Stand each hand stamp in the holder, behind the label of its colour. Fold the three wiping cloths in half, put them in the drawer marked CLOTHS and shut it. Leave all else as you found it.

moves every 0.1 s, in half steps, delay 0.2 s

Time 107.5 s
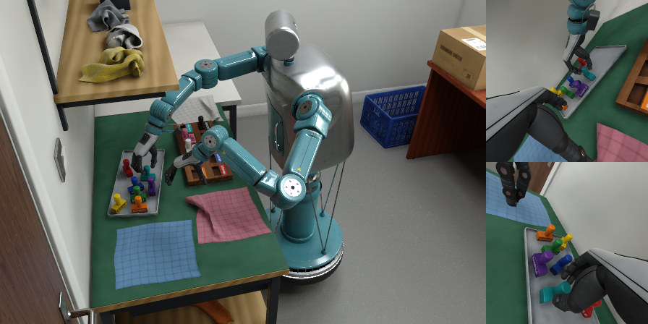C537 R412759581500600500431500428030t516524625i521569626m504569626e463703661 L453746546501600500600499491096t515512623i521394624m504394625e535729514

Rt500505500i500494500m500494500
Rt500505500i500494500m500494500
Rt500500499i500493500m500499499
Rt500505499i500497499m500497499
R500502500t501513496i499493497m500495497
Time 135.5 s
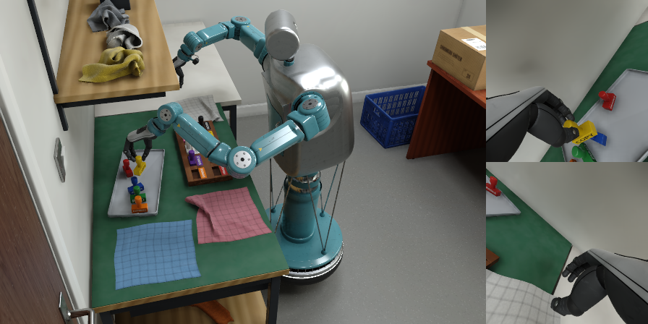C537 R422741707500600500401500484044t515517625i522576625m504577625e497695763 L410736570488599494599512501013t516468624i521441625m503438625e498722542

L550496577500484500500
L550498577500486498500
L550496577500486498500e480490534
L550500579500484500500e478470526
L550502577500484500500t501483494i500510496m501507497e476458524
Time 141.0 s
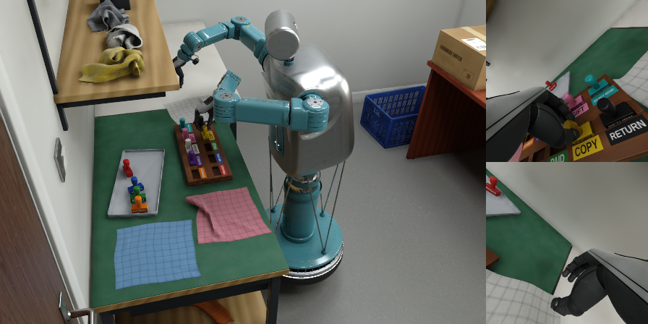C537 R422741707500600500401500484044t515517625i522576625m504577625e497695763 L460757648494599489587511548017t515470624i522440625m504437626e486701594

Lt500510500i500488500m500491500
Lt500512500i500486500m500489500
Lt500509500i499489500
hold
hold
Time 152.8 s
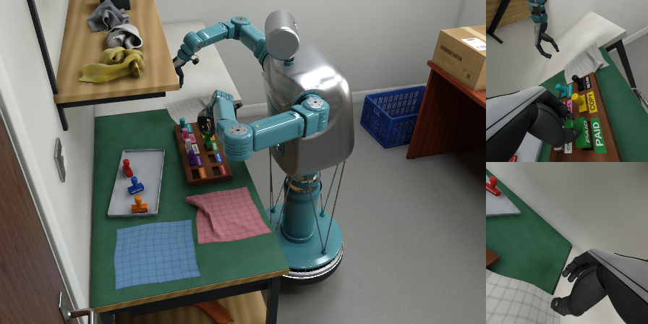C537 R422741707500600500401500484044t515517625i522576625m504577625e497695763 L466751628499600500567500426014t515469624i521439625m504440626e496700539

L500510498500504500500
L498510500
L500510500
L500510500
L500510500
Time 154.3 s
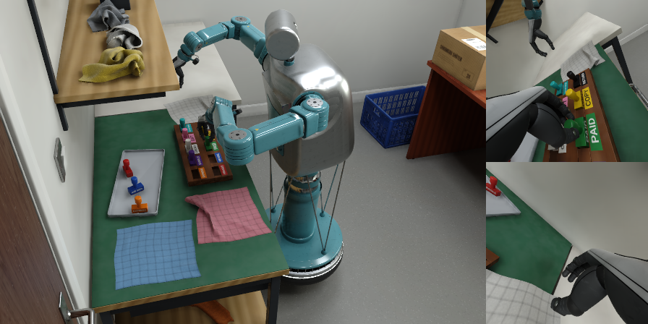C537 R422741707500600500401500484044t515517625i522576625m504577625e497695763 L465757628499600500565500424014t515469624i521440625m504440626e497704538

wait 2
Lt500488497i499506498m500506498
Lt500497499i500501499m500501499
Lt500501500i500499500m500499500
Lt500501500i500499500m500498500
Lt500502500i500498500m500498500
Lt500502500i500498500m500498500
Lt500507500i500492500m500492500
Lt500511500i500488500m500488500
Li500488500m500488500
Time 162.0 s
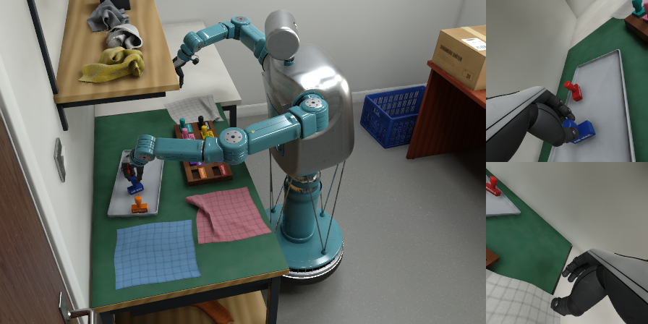C537 R422741707500600500401500484044t515517625i522576625m504577625e497695763 L403759566495600499575503434014t515468625i522441626m504437625e492709547

L500490500t502482494
L500478500i499513495e500482496
L500464500e500474494
L500450500
L500442500
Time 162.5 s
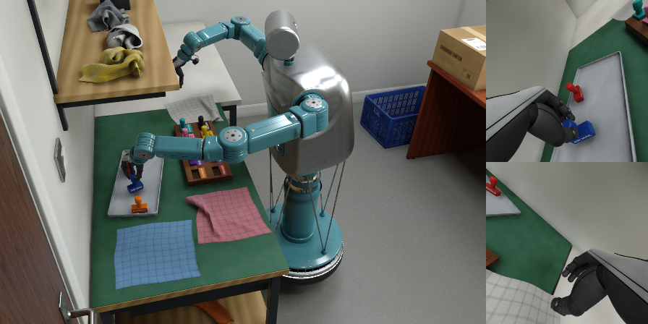C537 R422741707500600500401500484044t515517625i522576625m504577625e497695763 L403756566495600499575503434014t515468624i522441626m504437625e492708546

L502436502500498500500
L511440507500494500500
L521452515500488500500
L536466521500482500500
L548478531500476500500t503480493i498513495m500507497
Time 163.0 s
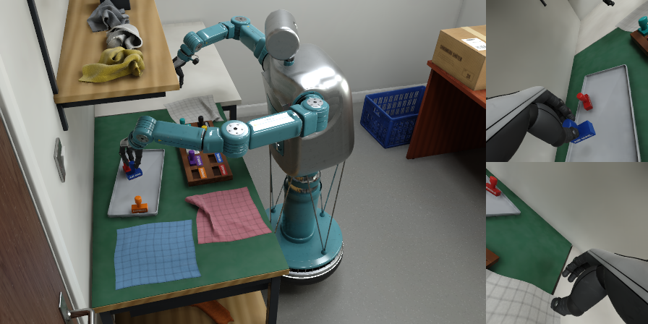C537 R422741707500600500401500484044t515517625i522576625m504577625e497695763 L404741567495600499577503437014t515468624i522441626m504437625e493700544

L559488538500470498500e540472447
L565494543502468500500e537470455
L567496545502466500500i499514495e530470468
L567494545502466500500
L567494545502466498500
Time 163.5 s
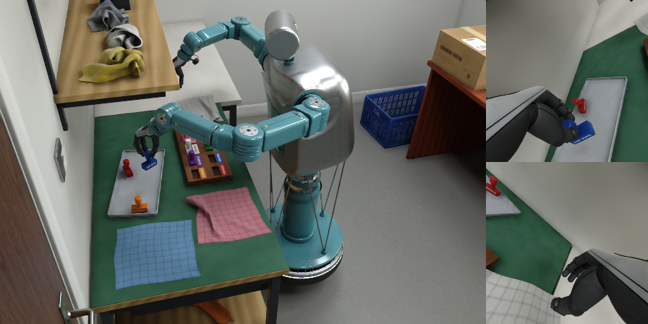C537 R422741707500600500401500484044t515517625i522576625m504577625e497695763 L418737576495600497591503458013t515468624i521441626m504438625e503694530

L567494545502466498500
L565496543502466498500
L565500543500466500500
L565502543500466500500e487480519
L565504543500466498500e482478525
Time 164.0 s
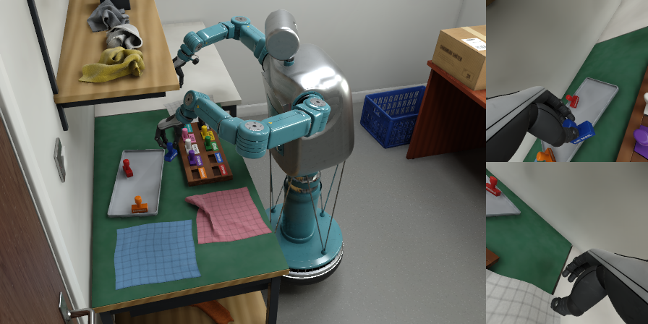C537 R422741707500600500401500484044t515517625i522576625m504577625e497695763 L436736587496600497599503487013t515468624i521441626m504438625e507689527

L565504543502466498500
L565506543502466498500
L565506543500466500500
L565506543500468500500
L561508542500468498500e466486561
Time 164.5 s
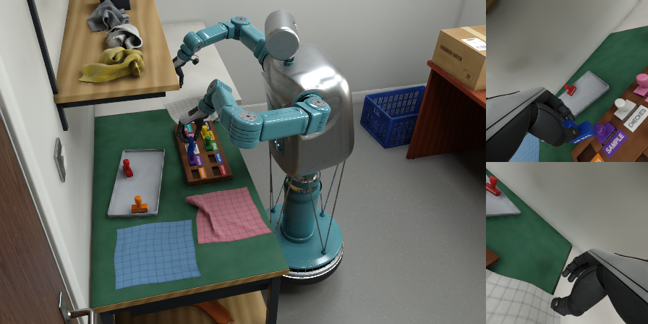C537 R422741707500600500401500484044t515517625i522576625m504577625e497695763 L454737599498600496598503518013t515468624i521441626m504438625e502684533

L557512538500470498500e472470562
L546518531500476500500e480468558
L532530522500484500500e487472545
L517540511500490498500e490488531
L508546503
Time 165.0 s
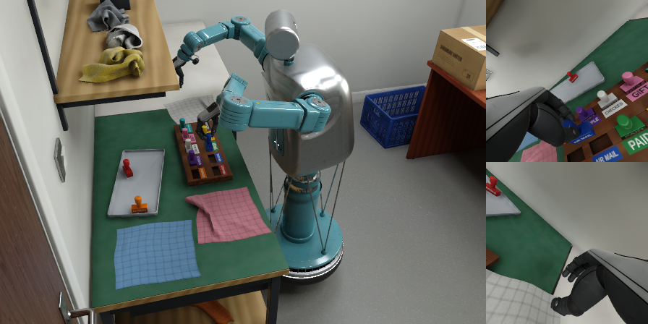C537 R422741707500600500401500484044t515517625i522576625m504577625e497695763 L468740608498600495590504542013t515468624i521441626m504438625e494679548

L502542502
L500534500
L500522500
L500510500
hold
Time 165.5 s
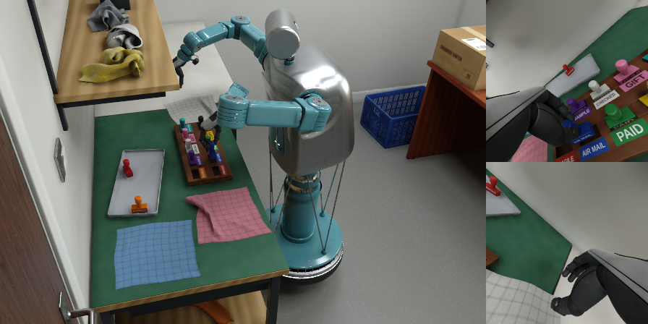C537 R422741707500600500401500484044t515517625i522576625m504577625e497694763 L470751609499600495589503545013t515468624i521441626m504438625e492681553

L500500500
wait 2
L500502500500498502500
L500504502502498504500
L502506502502498504500
L502508500502498504500
L500510500
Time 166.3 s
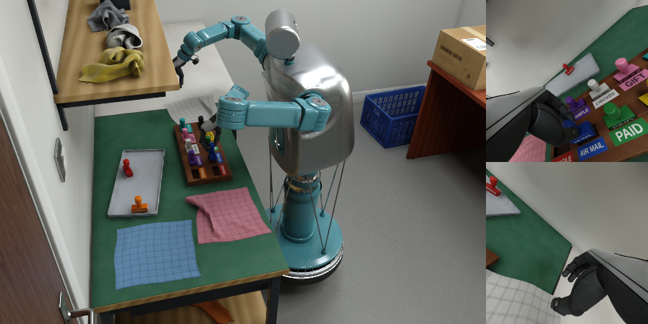C537 R422741707500600500401500484044t515517625i522576625m504577625e497694763 L470752609498600496589504546013t515468624i521441626m504438625e491683554

L500510500
L500510500
L500510500
L500512500
L500512500
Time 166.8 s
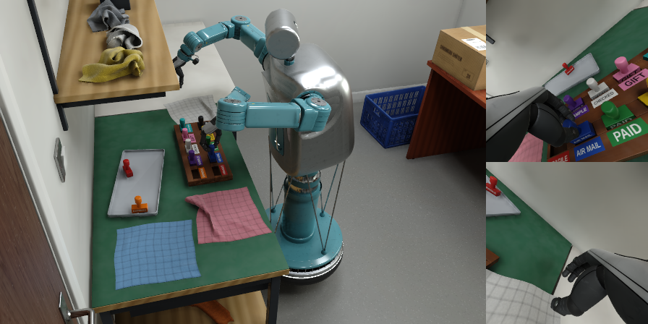C537 R422741707500600500401500484044t515517625i522576625m504577625e497694763 L470754609496600497588505547013t515468624i521441626m504438625e491684554

L500510500
L500510500
L500510500
L500508500
L500500500
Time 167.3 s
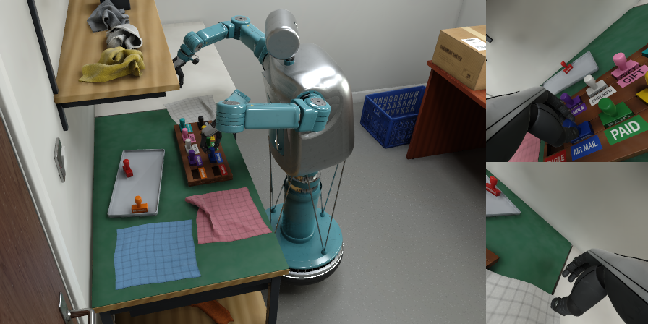C537 R422741707500600500401500484044t515517625i522576625m504577625e497694763 L470757609496600497588505547013t515468624i521441626m504438625e490686554

hold
hold
hold
hold
hold
Lt502487496i499509497m500504498
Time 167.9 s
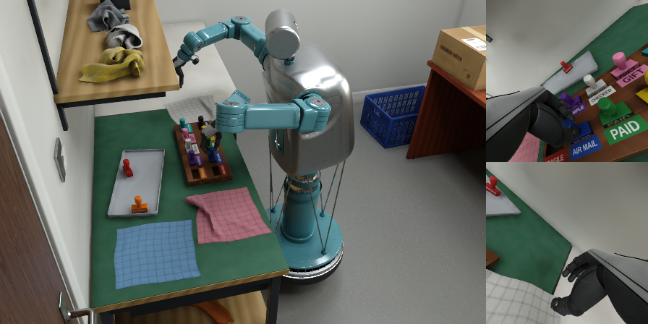C537 R422741707500600500401500484044t515517625i522576625m504577625e497694763 L470757609496600497588505547013t515468624i521441626m504438625e490687554

Lt501497499i500502499m500501499
Lt500501500i500499500m500499500
Lt500501500i500499500m500498500
Lt500501500i500498500m500498500
Lt500502500i500498500m500497500
Lt500506499i500490499m500494500
Lt500511499i500486499m500488500
Lt500511500i500487500m500489501
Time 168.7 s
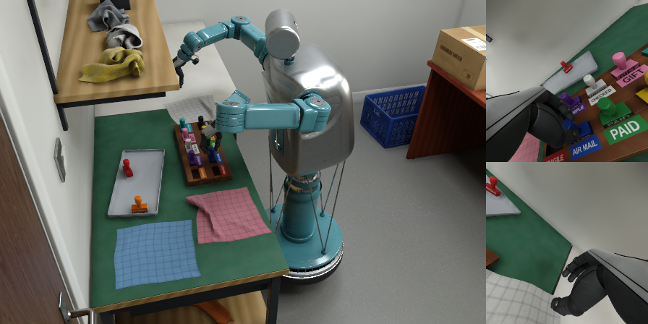C537 R422741707500600500401500484044t515517625i522576625m504577625e497694763 L470757609496600497588505547019t515471625i522439626m504435625e490687554

Lm501494500
hold
hold
hold
hold
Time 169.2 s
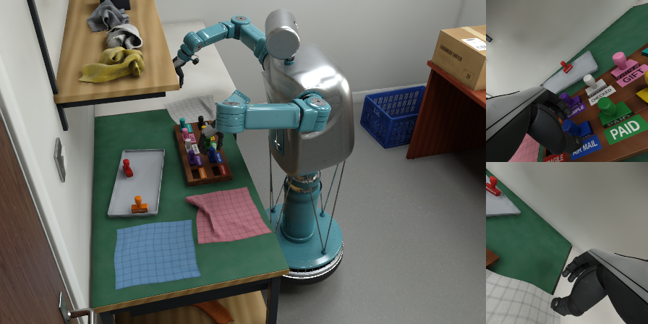C537 R422741707500600500401500484044t515517625i522576625m504577625e497694763 L470757609496600497588505547044t515483624i522424626m504424625e490687554

L500498500
L500496500
L500486500
L500476500
L498462500
L492456499500502500500
L477460494500506500500
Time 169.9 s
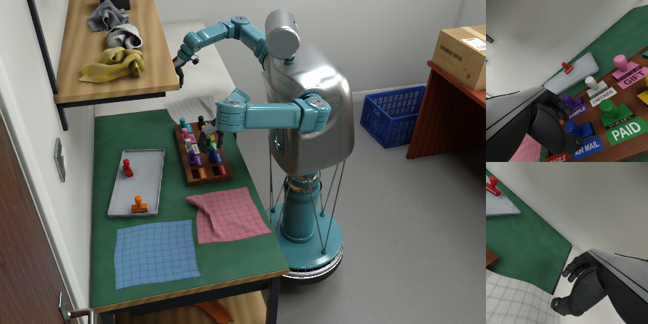C537 R422741707500600500401500484044t515517625i522576625m504577625e497694763 L470755609496600497588505547045t515483624i522424626m505424625e490685554

L459470489500510500500
L437482487500516500500e514490475
L423492484500520502500e514496473
L414498480500520502500e512504473
L412500480500522500500e509508479
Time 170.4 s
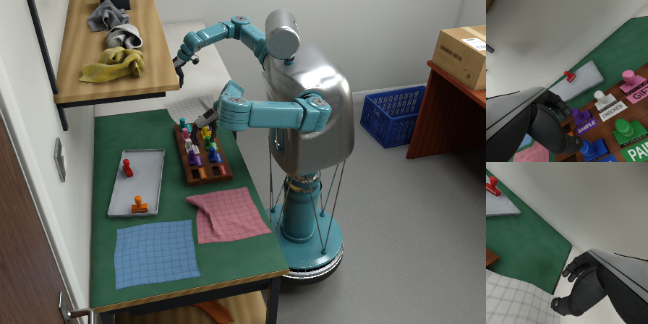C537 R422741707500600500401500484044t515517625i522576625m504577625e497694763 L461746608496600497591505540045t515483624i522424626m505424625e494680549

L410502480500522500500
L410502480502522502500
L410500480502522502500
L410500480500522502500e496512502
L410502480500522502500
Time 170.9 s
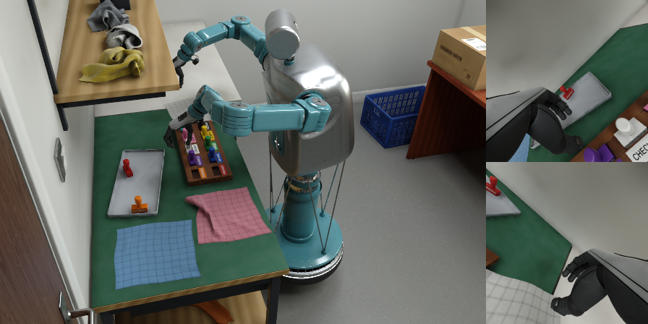C537 R422741707500600500401500484044t515517625i522576625m504577625e497694763 L438746602496600498598505522045t515483624i522424626m505424625e496683544

L412502482500522500500
L412504482502522500500
L410502482502522502500
L410502480500522502500
L412504482500522502500
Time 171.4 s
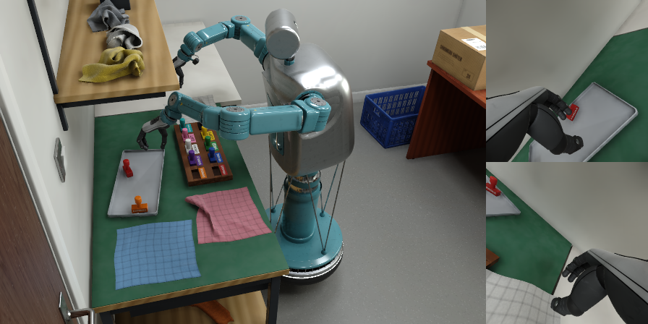C537 R422741707500600500401500484044t515517625i522576625m504577625e497694763 L415746597496600499600504502045t515483624i522424626m505424625e493688547

L421508486500518502500
L435514489500516502500
L457526493500512500500
L476538498
L488540501500502502500
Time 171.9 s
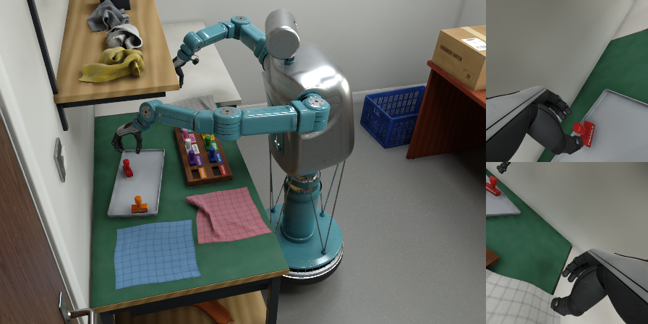C537 R422741707500600500401500484044t515517625i522576625m504577625e497694763 L393747592495600500599505484045t515483624i522424626m505424625e487697561

L496540500
L500534500
L500526500
L500514502
L500506502
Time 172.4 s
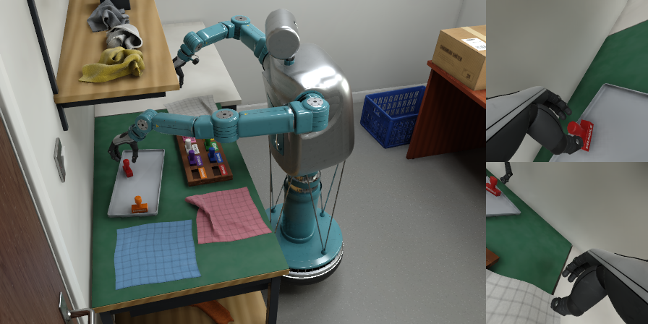C537 R422741706500600500401500484044t515517625i522576625m504577625e497694763 L390757592494600500598506481045t515483624i522424626m505424625e486704568

hold
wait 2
Lt500494500i499506500m500504501
hold
Lt500494500i500506500m500505500
Lt500495500i500506500m500506500
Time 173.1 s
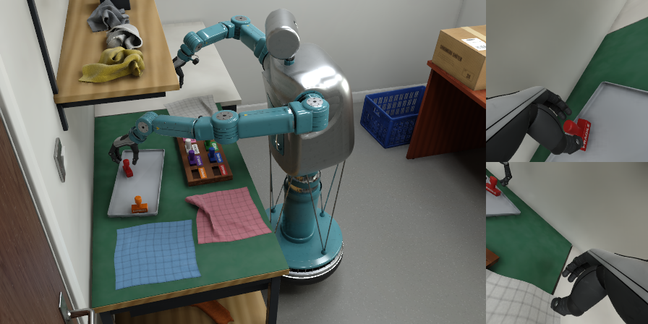C537 R422741707500600500401500484044t515517625i522576625m504577625e497694763 L390759592494600500598506481043t515482625i521425626m505424625e486705568

Lt500496500i500506500m500506500
Lt500496500i500506500m500505500
Lt500495500i500506500m500506500
Lt500495500i500506500m500506500
Lt500495500i500506500m500505500
